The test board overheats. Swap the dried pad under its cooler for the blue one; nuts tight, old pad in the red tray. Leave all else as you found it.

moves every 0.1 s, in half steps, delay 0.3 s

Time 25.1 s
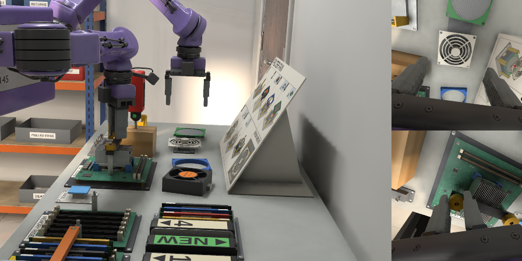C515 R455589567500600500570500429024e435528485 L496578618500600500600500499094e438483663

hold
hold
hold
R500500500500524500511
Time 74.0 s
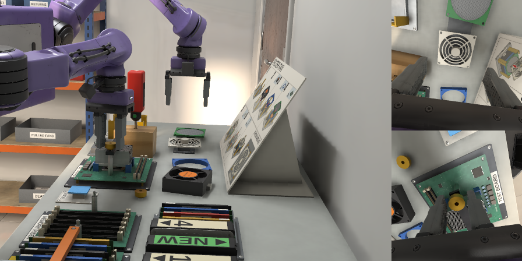C515 R455589541500600500404500530025e423539463 L496578618500600500600500499094e438483663

R500500500500376500500
R500500500500358500500
R500500500500352500500
R500500500500350500500
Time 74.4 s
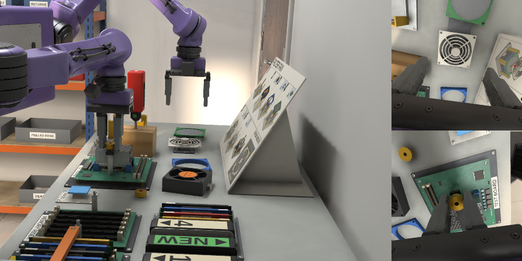C515 R455589541500600500400500491025e423536463 L496578618500600500600500499094e438483663

R500500500500350500500e500468503
R500500500500350500500
R500500500500348500500
R500500500500348500500
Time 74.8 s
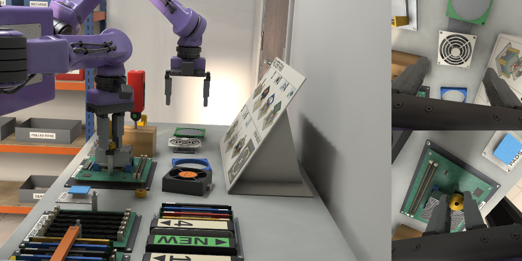C515 R455589541500600500439500421025e423530463 L496578618500600500600500499094e438483663

R500500500500348500500
R500500500500350500500
R500500500500350500500
R500500500501348499500e497478503
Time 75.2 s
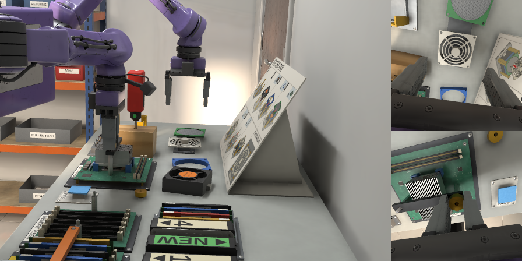C515 R455589541500600500518500402025e423524464 L496578618500600500600500499094e437483663

R500500500500348500500
R500500500500348500500
R500500500500350500500
R500500500500350500500
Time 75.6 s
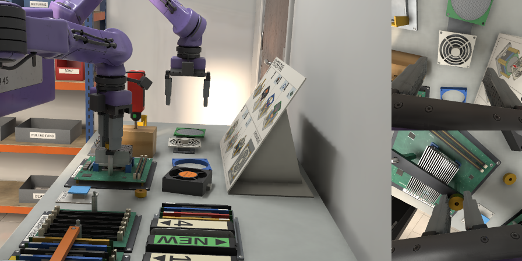C515 R455588541500600500585500447025e422520465 L496578618500600500600500499094e437483663

R500500500500348500500
R500500500500348500500
R500500500500348500500
R500500500500348500500e498488504
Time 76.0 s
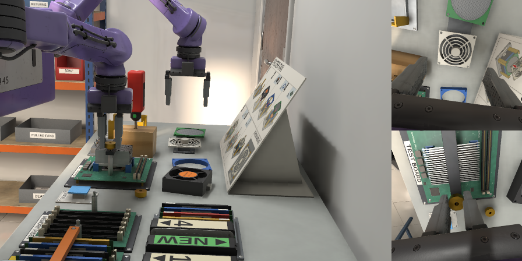C515 R455588541500600500596500527024e422516466 L496578618500600500600500499094e437483663

R500500500500348500500
R500500500500350500500
R500500500500358500500
R500498500500396500500
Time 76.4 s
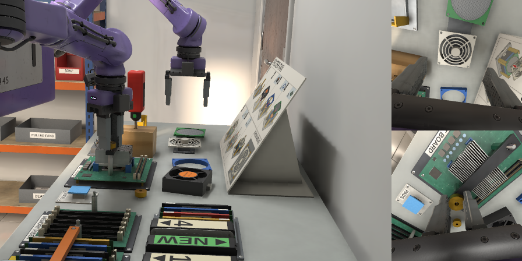C515 R455588541500600500544500590024e421513466 L496578618500600500600500499094e437483663

R500496500500440500500
R500494500
hold
hold
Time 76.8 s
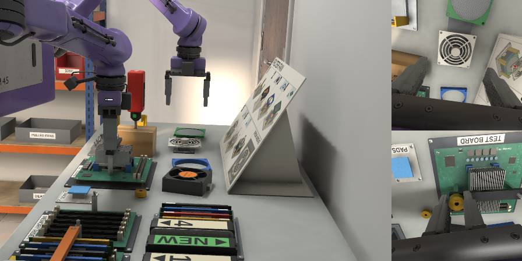C515 R455588541500600500481500598024e421511467 L496578618500600500600500499094e437483663

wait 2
R500490500
R500480497500504500500
R502472487500520500500
R505472476500544500500
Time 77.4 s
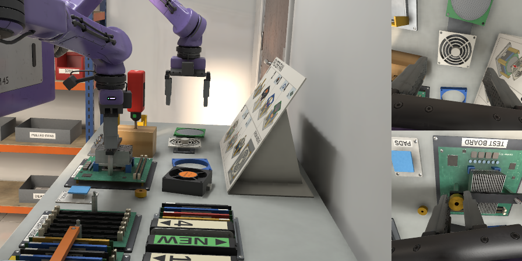C515 R455588541500600500478500598024e421511467 L496578618500600500600500499094e437483663

R508480462500578500500
R511488454500604500500
R513494449499622501500
R514498445500630500500
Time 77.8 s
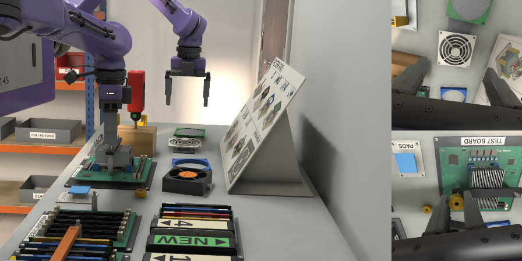C515 R456584539500600500492500600024e418509465 L496578618500600500600500499094e437483663

R516502441500634500500
R516508435500634500500e471524461
R516518435500634500500
R514532440500634500500
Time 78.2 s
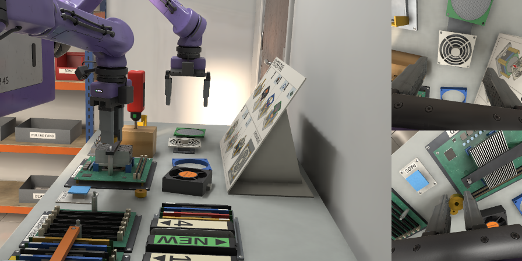C515 R458583530500600500555500584024e414511459 L496578618500600500600500499094e437483663

R511548451500634500500
R508558462500634500500
R505566476500634500500
R503570486500634500500
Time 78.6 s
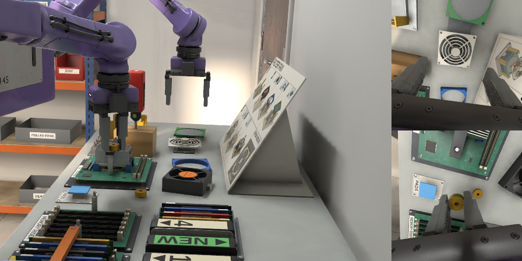C515 R460586520500600500597500525024e410516454 L496578618500600500600500499094e438483663

R502568493500634500500e506554494
R500564497499632499500e507552496
R500554500499614499500e506548497 Le500500500
R500544500500590500500
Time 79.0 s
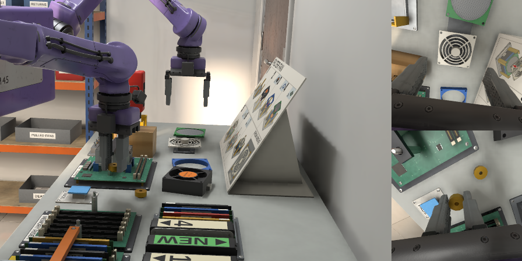C515 R461597516500600500588500453024e411523452 L496578618500600500600500499094e437483663

R500536500500556500500
R500526500500530500500
R500518500
R500510500500504500511
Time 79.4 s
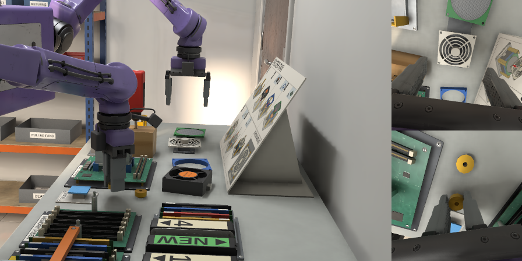C515 R461605516500600500545500411024e411530452 L496578618500600500600500499094e438483663

hold
R500500500
hold
hold
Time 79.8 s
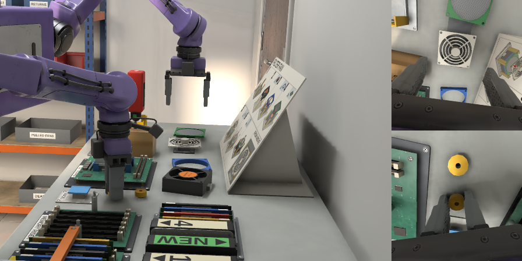C515 R461608516500600500537500407035e412531452 L496578618500600500600500499094e438483663

hold
R500484500
R500464500500502500500
R500440500500518500500
R499424501500538500500
R498410510500568500500
R495402524500592500500
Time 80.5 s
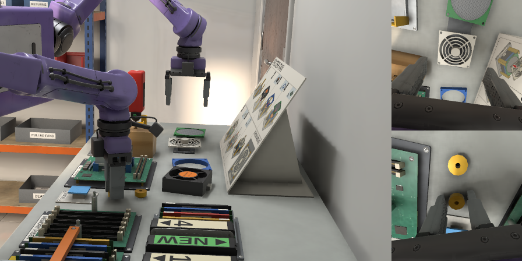C515 R461605516500600500537500407035e411529452 L496578618500600500600500499094e438483663

R493408548500608500500
R488424572500614500500
R484450593500618500500
R482472606501618501500
